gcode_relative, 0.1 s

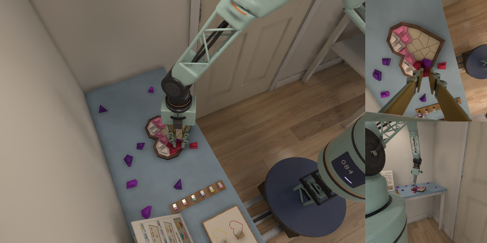R 686 -399 74, 6 13 -99, -88 47 0, 21. Base. Camera 860 -7 986, -22 -45 -87, -90 43 1

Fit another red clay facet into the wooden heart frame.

G91 G1 X1.1 Y-7.4 Z-0.2 A-0.1 B0.2 C-9.0 S17.2
